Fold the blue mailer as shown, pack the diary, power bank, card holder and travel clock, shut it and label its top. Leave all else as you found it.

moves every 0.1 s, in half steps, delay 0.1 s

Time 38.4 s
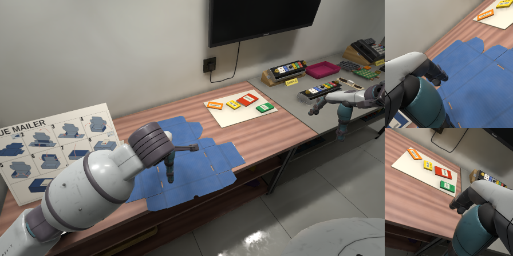C544 R619620379499600500480500598119t521486652i530630654m506630655e704555270 L473634351500600500520500402119t522514652i530370654m506370654e388623267

hold
R500496500 L500496500
R500488500e503496501 L500488500e504504505
R499478498e504488500 L500478500e508502505
R499470498e504476500 L502470499e510494503
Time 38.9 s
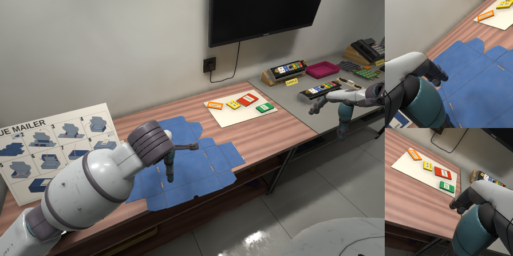C544 R619618379499600500480500598119t521486652i530630654m506630655e705554270 L473631351500600500519500402119t522514652i530370654m506370654e389623267

R501464497e502466499 L501462497e509484501
R502456499e501460497 L499456498e510478503
R500448500e499458496 L500448500e511476507
R500452500e499458496 L500454500e510474505
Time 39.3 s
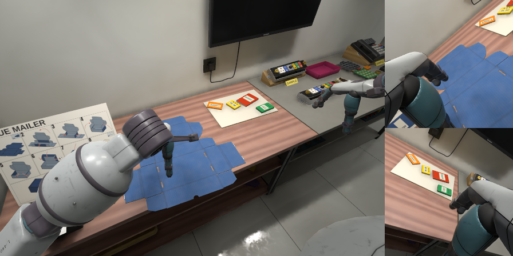C544 R619608378499600500480500598119t521486652i530630654m506630655e705546270 L473622351500600500520500402119t522514652i530370654m506370654e391619268

R500460500e499460498 L500460500e508472499
R500462500502500499500e499460498 L501462502503500501500e507470497
R500460500e499458498 L501460502e506470500
R500458500e499458498 L500458500500500500500e507470502
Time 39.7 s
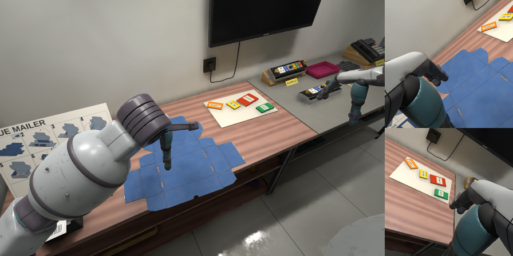C544 R619600378499600500480500598119t521486652i530630654m506630655e705539269 L473614351500600501520501402119t522514652i530370654m506370654e393614268

R498460501e499458498 L500460500e506468500
R498460501e499458498 L500460500e506468500
R500462500e499458498 L500462500e506468500
R500458500e499458496 L500458500e506466500
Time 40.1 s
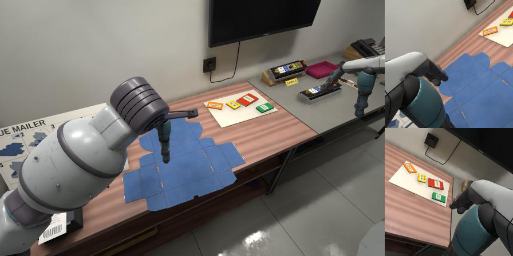C544 R619591378499600500480500598119t521486652i530630654m506630655e704530269 L473605351500600501520501402119t522514652i530370654m506370654e394607268

R500458500e499458496 L500458500e506468500
R500456500e499458496 L500458500e507468502
R501460502e499460498 L500460500e506468500
R501460502e499458498 L500458500e506466500
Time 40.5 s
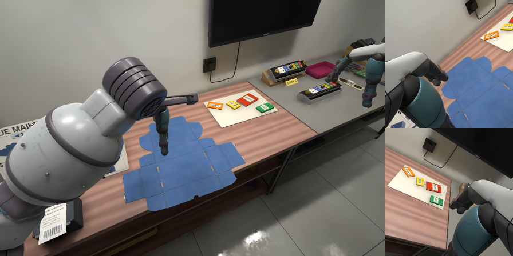C544 R619582378499600500480500598119t521486652i530630654m506630655e704521269 L473596351500600501520501402119t522514652i530370654m506370654e395600269

R500458500e499456496 L501458502e506464500
R500456500e499456496 L500456500e506464500
R500458500e499458496 L502458499e506466500
R500458500e499458496 L502460499e506466500
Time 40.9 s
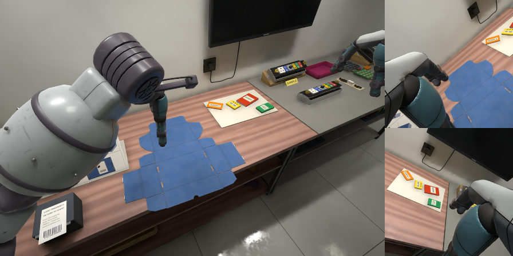C544 R619572378499600500480500598119t521486652i530630654m506630655e703509268 L473585351500600501520501402119t522514652i530370654m506370654e397591269

R500458500e499458496 L500458500e506466500
R500458500e499458496 L498458501e506466500
R500462500e499458498 L500462500e506468498
R498462501e499456498 L500462500e507468497
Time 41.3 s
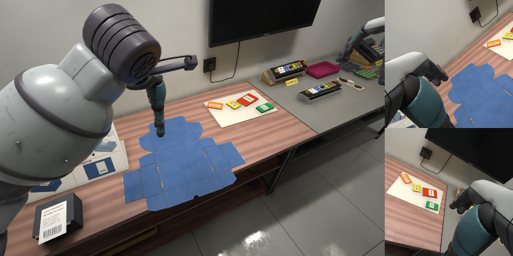C544 R619564378499600500480500598119t521486652i530630654m506630655e703502268 L473578351500600501520501402119t522514652i530370654m506370654e398585269

R498462501e497454499 L500462500e507468497
R500468500e497456499 L501468502e509472495
R500478500e498458501 L501478502e507476491
R501488502498500501500e499472503 L500486500e508488493
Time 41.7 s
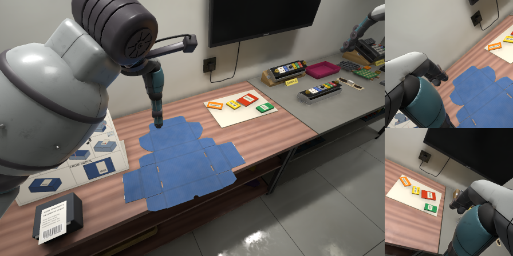C544 R619556378499600500480500598119t521486652i530630654m506630655e702490268 L473570351500600501520501402119t522514652i530370654m506370654e400577267

R501498502 L500498500e506504500
R501502502
hold
L500494500500500500500
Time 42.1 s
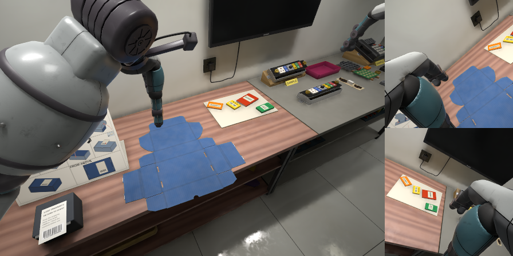C544 R619556379499600499480501598119t521486652i530630654m506630655e702489268 L473570352500600501520501402119t522514652i530370654m506370654e401578267

R499496498
hold
B500497503
B501491510
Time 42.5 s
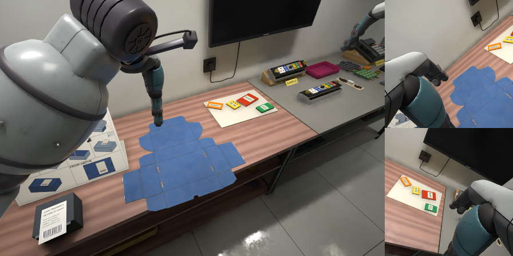C544 R618556379499600499480500598119t521486652i530630654m506630655e702489269 L472570351500600501520501402119t522514652i530370654m506370654e401578267

B501483518
B502476525
B502471530
B503468534
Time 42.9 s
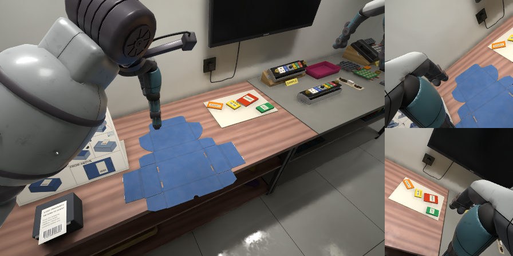C544 R615556385499600499473500596119t521486652i530630654m506630655e706489281 L471570348500600501527501404119t522514652i530370654m506370654e406578259

B503467535
B503467535
B503469534
B503472530
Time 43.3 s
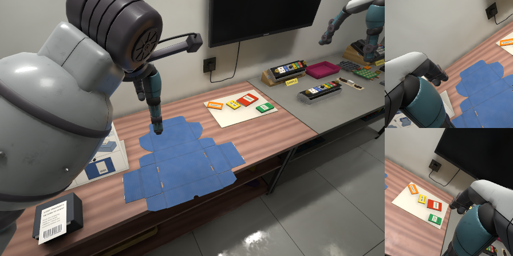C544 R609556395499600499463501593119t521486652i530630654m506630655e711489301 L470570342500600501537501407119t522514652i530370654m506370654e414578247

B502477525
B501483518
B500490511
hold
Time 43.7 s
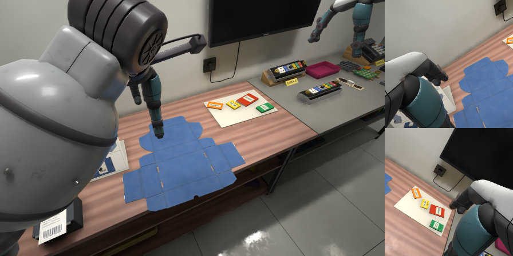C544 R606556400499600499458501591119t521486652i530630654m506630655e712489312 L471570340500600500542501409119t522514652i530370654m506370654e420578241

hold
hold
hold
hold
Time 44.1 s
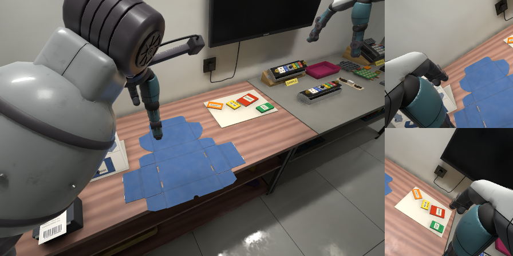C544 R605556399499600499458500591119t521486652i530630654m506630655e712489312 L470570339500600501542501409119t522514652i530370654m506370654e420578241

hold
hold
hold
hold
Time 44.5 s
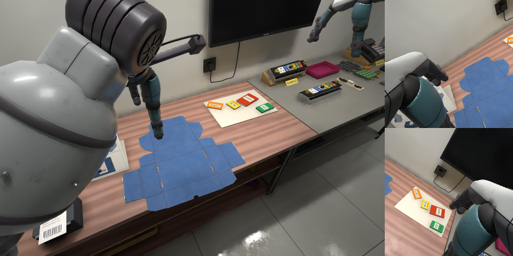C544 R606556400499600499458500591119t521486652i530630654m506630655e712489312 L470570339500600501542501409119t522514652i530370654m506370654e420578241

Lt500501500i500499500
Lt500507497i500492496m500496498
Lt499516492i500484491m500486492
Lt501525485i500473481m500481487
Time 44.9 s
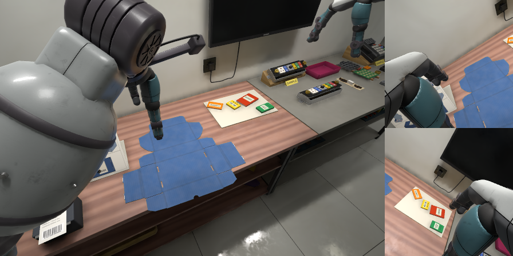C544 R606556400499600499458500591119t521486652i530630654m506630655e712489312 L470570339500600501542501409119t522517651i530369653m506368654e420578241

Lt501524483i500475479m500475480
Lt499516485
Lt499506492m500489489
Lt499502496m500496496
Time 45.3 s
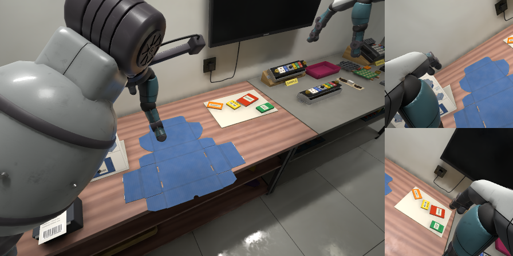C544 R606556400499600499458500591119t521486652i530630654m506630655e712489312 L470570339500600501542501409119t521544631i530341631m506341633e420578241

hold
Rt500499500i500501500 Lt500501499
Rt500493497i500508496m500504498
Rt500483492i500519489m500514492
Rt500475485i500526482m500521486
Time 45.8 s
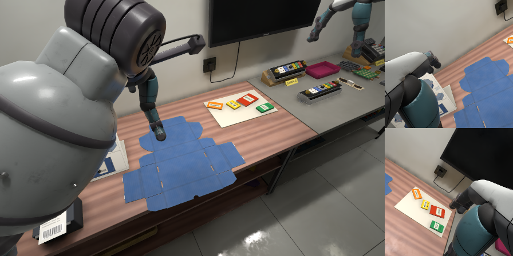C544 R606556400499600499458500591119t521480649i530635651m506635652e712489312 L470570339500600501542501409119t521544630i530340631m506340631e420578241

Rt503475482i500524481m500522483
Rt497485487i500513488m500513488
Rt500494493i500507492m500511490
Rt499498496m500506494
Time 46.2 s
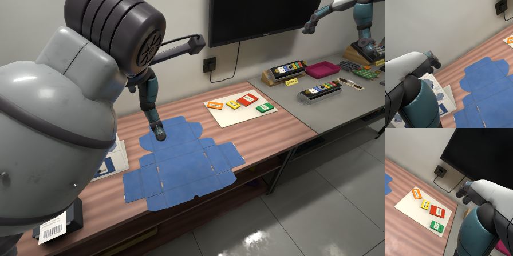C544 R606556400499600499458500591119t521457633i530658634m506655636e712489312 L470570339500600501542501409119t521545630i530340631m506340631e420578241

hold
Rt500499498
hold
R503502501
R505502502
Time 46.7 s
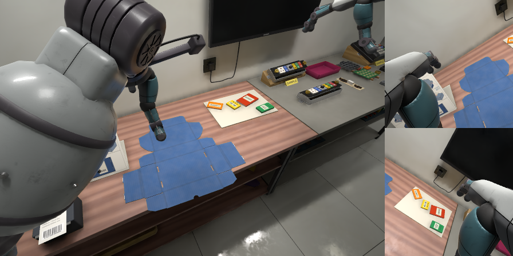C544 R606556400499600499458500591119t522455630i530660631m506660631e713489312 L470570339500600501542501409119t521545630i530340631m506340631e420578241

R510502505501502502500
R513502506499504503500
R517504506499504503500
R521506509501504504500
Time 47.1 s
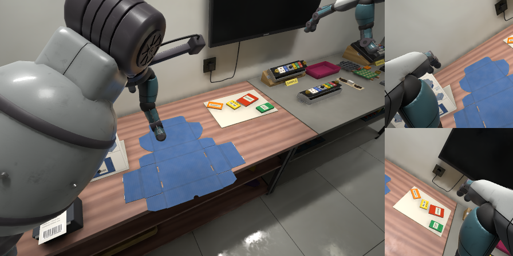C544 R608556401498600499460500591119t522455630i530660630m506660631e714491311 L470570339500600501542501409119t521545630i530340631m506340631e420578241

R523510510501506504500
R526510512500506504500e523536498
R529512515500506504500
R532516516498506507500
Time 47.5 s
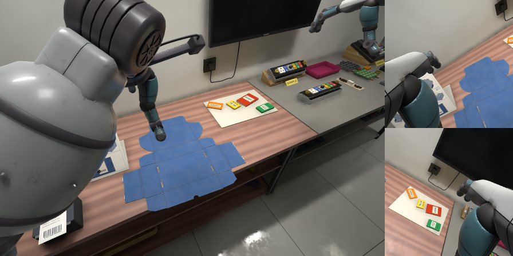C544 R613558403495600499463499593119t522455630i530660630m506660631e718497311 L470570339500600501542501409119t521545630i530340631m506340631e420578241

R533518513498508507500
R533522513498508507500
R534524515500508506500e526556496
R534528515498508507500e527564498
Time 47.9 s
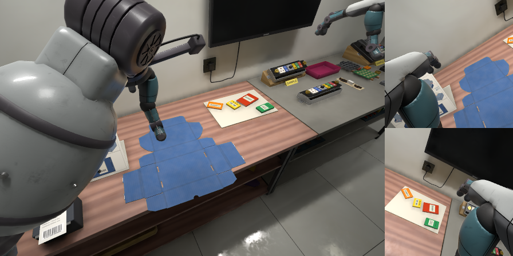C544 R620563407488599499469497595119t522455630i530660630m506660631e725510309 L470570339500600501542501409119t521545630i530340631m506340631e420578241

R534532517498510507500e526566496
R531536518499510509500
R527542515497508510500
R525542514497508510500
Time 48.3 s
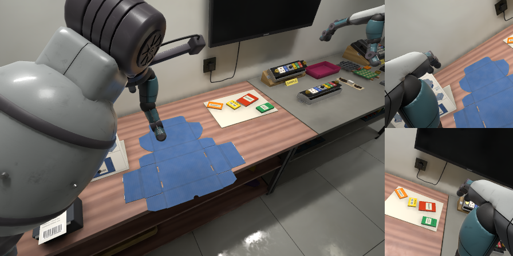C544 R627571410481598498476497597119t522455630i530660630m506660631e730525309 L470570339500600501542501409119t521545630i530340631m506340631e420578241

R520548514497508510500
R514552514495508510500
R509556514495508508500
R503558514495506508500e500590504
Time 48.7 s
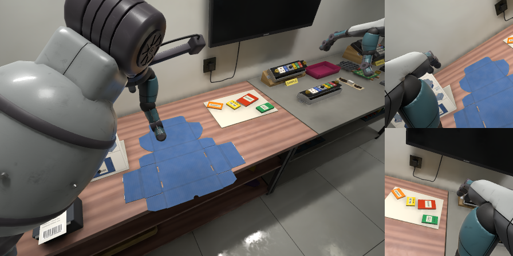C544 R630580413474597497481499598119t522455630i530660630m506660631e732538309 L470570339500600501542501409119t521545630i530340631m506340631e420578241

R496560512495506510500e497602508
R487562511495506510500e489600511
R480564510493504509500e485590512
R469564509493502511500e478592515
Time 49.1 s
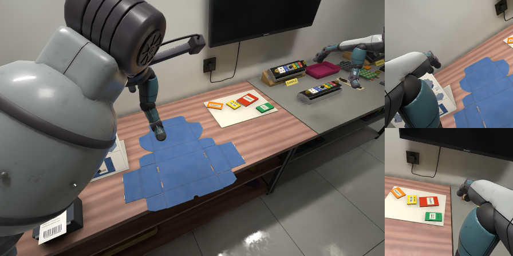C544 R627595415466594493486502599119t522455630i530660630m506660631e730563312 L470569339500600501542501409119t521545630i530340631m506340631e420578241

R462564508495502510500e472594515
R456564508495502508500e466594517
R449566507496502506500e458592520
R442566509496500506500e453590522
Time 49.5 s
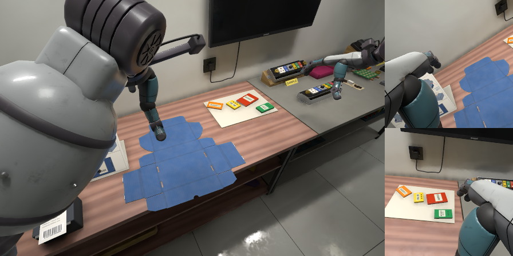C544 R619607417460591490486505599119t522455630i530660630m506660631e725578315 L470570339500600501542501409119t521545630i530340631m506340631e420578241

R438564511e448584522
R435570510499498503500e442582522
R431568509500496500500e438578522
R429570510501496497500e433576521
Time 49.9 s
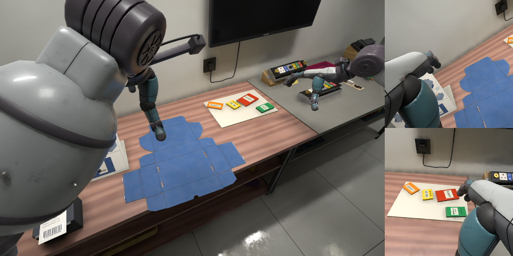C544 R605621419458590488485507599119t522455630i530660630m506660631e714597320 L470570339500600501542501409119t521545630i530340631m506340631e420578241

R427570511504496494500e429572521
R424568508505494492500e426568519
R421566506505494490500e424562520
R418562503507494489500e422556519
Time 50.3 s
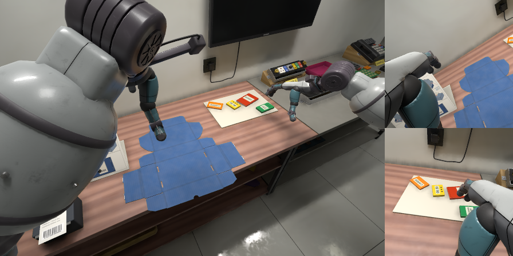C544 R587638421464592488481506598119t522455630i530660630m506660631e694616325 L470570339500600500542501409119t521545630i530340631m506340631e420578241

R415556502507492489500e420552515
R412552499507492489500e418548514
R411546495508492488500e420544513
R409540492508492488500e421540513
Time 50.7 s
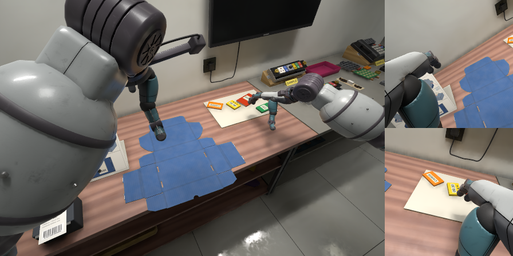C544 R571648421471595490476503597119t522455630i530660630m506660631e681624328 L470570339500600501542501409119t521545630i530340631m506340631e420577241

R411532491508490488500e421534511
R412528488509490490500e422528508
R411520487509492490500e424524508
R415518485509492490500e426522507
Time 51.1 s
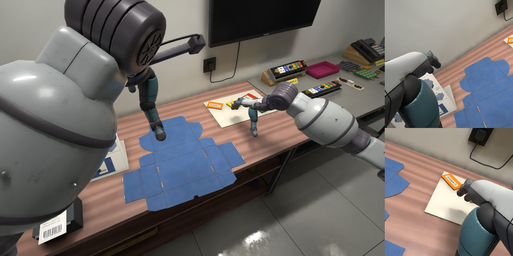C544 R552655419479598494469500595119t522455630i530660630m506660631e664631331 L470570339500600501542501409119t521545630i530340631m506340631e420578241

R417512484509492490500e429518505
R422508485510492492500e433516504
R425506483510492492500e437512503
R432502483508492493500e441510503
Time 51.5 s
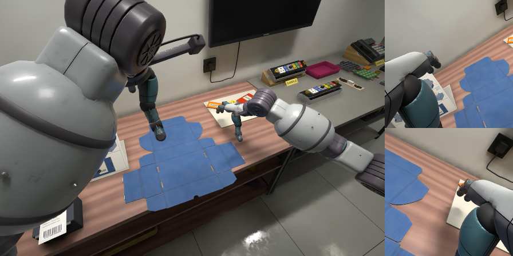C544 R533658415487599500463495593119t522455630i530660630m506660631e645636332 L470570339500600500542500409119t521545630i530340631m506340631e420578241

R436498484508492493500e447506501
R442500483506494493500e451506501
R447496484507494495500e455504500
R452496486507494495500e461504498
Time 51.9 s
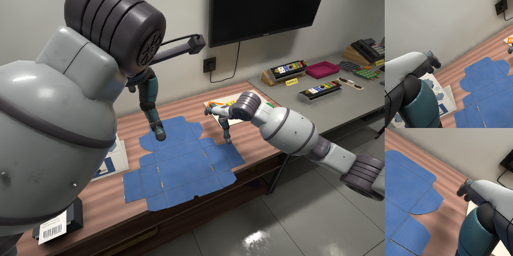C544 R520657412492600504457493590119t522455630i530660630m506660631e634637333 L470570339500600500542501409119t521545630i530340631m506340631e420578241

R459494488507496495500
R465496487506496498500
R473496491504498499500
R478496493504498499500
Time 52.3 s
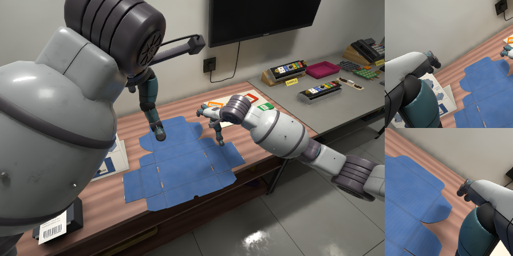C544 R513656410494600508455490589119t522455630i530660630m506660631e627637333 L470570339500600501542501409119t521545630i530340631m506340631e420578241

R483496496
R492500497
R497500499
hold
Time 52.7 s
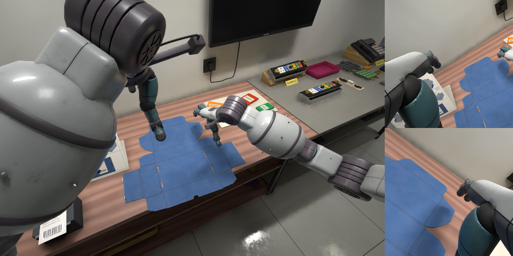C544 R510656409495599509454490588119t522455630i530660630m506660631e626637333 L470570339500600501542501409119t521545630i530340631m506340631e420578241

hold
L492522512500502500500e490488480
L483548523502504499500i500501501e491490469
R500502500t500501501i500499501m500499501 L474568533503504501500t500499501m500500501e494514468
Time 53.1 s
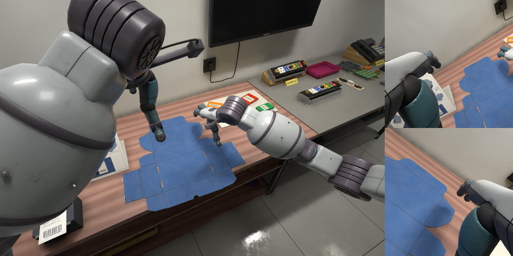C544 R510656409495599509454489588119t522455630i530660630m506660631e626637333 L469573341500600500541501409119t521545630i530340631m506340631e419577239

R498504501501498497500t500502502i500498502m500499502 L469582542504506500500e503532475
R501506502t500503502i500498501m500499500 L466590547504506500500e503538475
R501504502500500500500t500501500i500499501m500499501 L466590547504506500500t500499501i500501501m500501501
R500504500t500501501i500498501 L468590546504508500500
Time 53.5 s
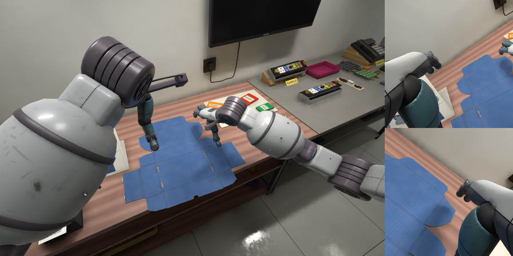C544 R510657409495599509454490588119t522457632i530658632m506659632e626637333 L461592351499600502537503407119t521544631i530341632m506340632e419583233

Rt500504503i500496503m500497502 L470588546504508500500t500499501m500502501
R500504500t499500500i500501500m500501500 L470588546504506500500t500499501i500502501
Rt500504502i500499501m500499500 L468590546505506502500t500499500i500501500
R500506500t500500499i500501500m500499501 L468592546505506502500e511530496
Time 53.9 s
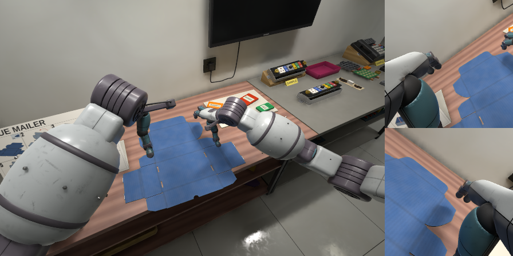C544 R510658409495599509454490588119t521459633i530657633m506658633e626637333 L455611361499600505532505405119t521543632i530343633m506342633e422591232

R500504500t500501500 L468590544504506500500i500500501m500501501
R500506500 L468588544504506500500t500499500i500500501
R500510500m500500501 L468590546505508502500t500496503i500503502m500502501
R500516500 L468590546505508502500t500499501i500501501m500500501
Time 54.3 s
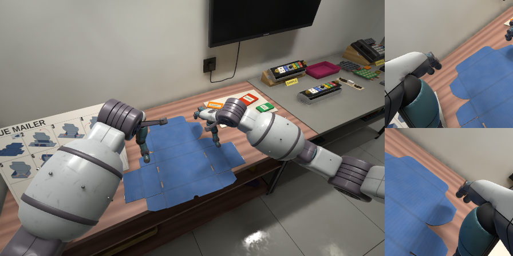C544 R510659409495599509454489588119t521460633i530657634m506656634e626638332 L449627370499600506528506404119t521542632i530343633m506343634e424596232

R501522502 L466590547504506500500
R501522502 L466590547504506500500e520526520
R500522500 L468590546505506502500t501500500e519524523
R499522498 L473588540505506502500m500501500
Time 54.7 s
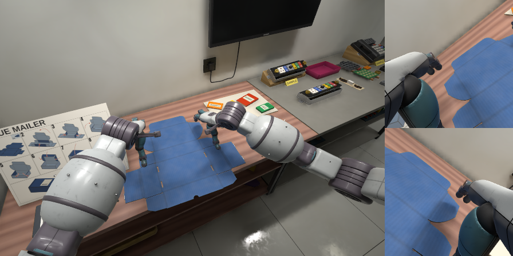C544 R510663409495599509454489588119t521460633i530657634m506657635e626639331 L441649381499600509522509403119t521541633i530344634m506343635e429603238

R501526497 L480592531
R500516500 L488576519503502501500
R500512500 L496558506
R500506500 L500532500
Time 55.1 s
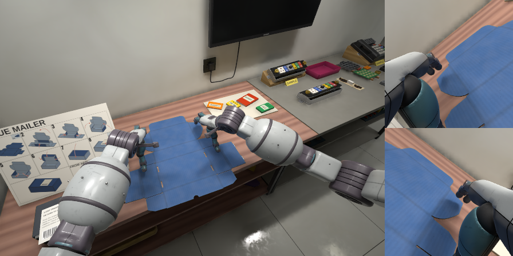C544 R510668409495599509454490588119t521460633i530657634m506657635e626640329 L438665385499600510520510402119t522541633i530344634m506344635e433609240

hold
hold
hold
hold
Le513520499
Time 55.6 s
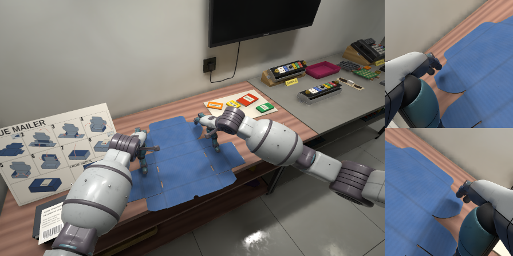C544 R510668409495599509454490588119t521460633i530657634m506657635e626640329 L438667385498599510520510403119t522541633i530344634m506344635e434610240

R500500500 Le527542498
L503500501e536552499
Le541552501
Le544552505
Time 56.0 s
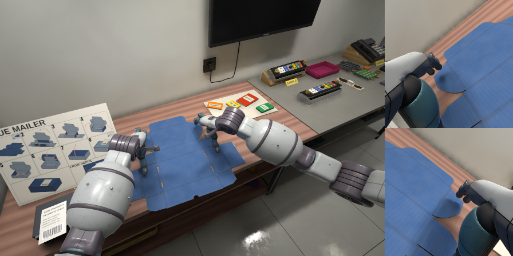C544 R510668409495599509454490588119t521460633i530657634m506657635e626640329 L438666385499599510520510403119t522541633i530344634m506344635e441620240

L501500502501500502500e547552506
Le550552509
L501498502e552550512
Le549542511
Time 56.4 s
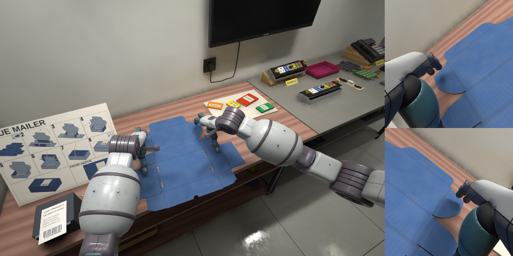C544 R510668409495599509454490588119t521460633i530657634m506657635e626640329 L438666385498599511520511403119t522541633i530344634m506344635e451631242

hold
L500500500
hold
hold
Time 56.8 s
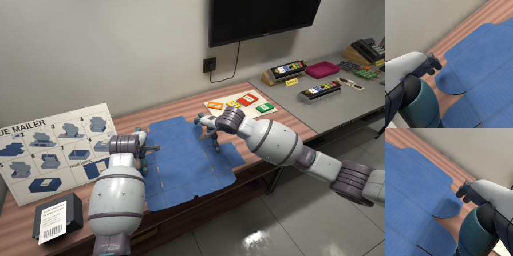C544 R510668409495599509454490588119t521460633i530657634m506657635e626640329 L438667385498599510520510403119t522541633i530344634m506344635e455634243

hold
R500502500 L500502500
R500516500 L500520500
R500530500 L500536500
R500528500 L500534500
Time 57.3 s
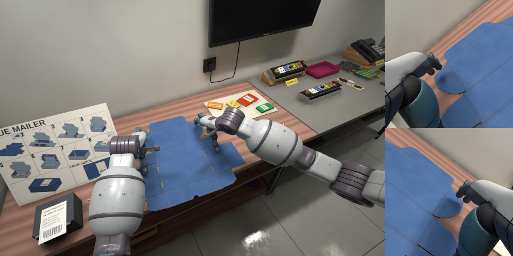C544 R510670409495599509454490588119t521460633i530657634m506657635e626641328 L438669385498599510520510403119t522541633i530344634m506344635e455634242

R500518500t501500500 L501518502
Lt500498501
R500514500 L500514500
R500512500 Lt500498502
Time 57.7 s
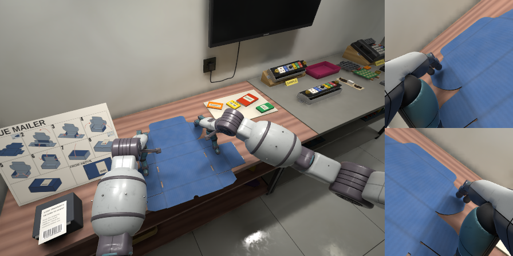C544 R510671409496600507454492588119t520459632i530657634m506657635e625640329 L438672385498600509520509402119t521542632i530344634m506344635e456634243

R502510499 L501512497t500497502
R511512496t502501501 L511512494
R523512493 L523512487
R538512488 L539512479t503498502
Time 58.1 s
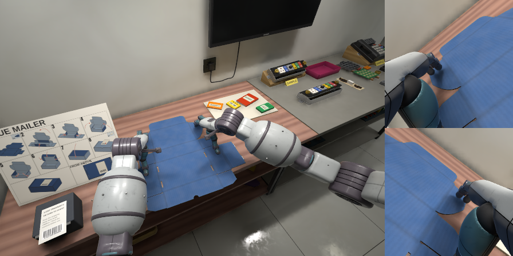C544 R511671409496600507454492588119t522461634i530657634m506657635e627640329 L439672385498600508520508402119t518539633i530344634m506344635e456635243

R551514483 L552514474
R558514482507498502500 L560514471t508500501
R558514482t496499499 L562512472t510500501
R556512483t495500500 L560512473t510500501
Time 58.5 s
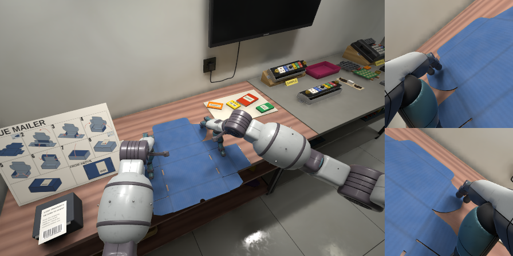C544 R521671405496600507455492589119t525459633i530657634m506657635e637643325 L449672379498600508519508402119t516539633i530344634m506344635e458639237

R554512484t494500500 L558512474t511500501
R556514485 L560514473t511500501
R554512484t494502501 L558514474t510500501
R546512487 L550512479t510499501
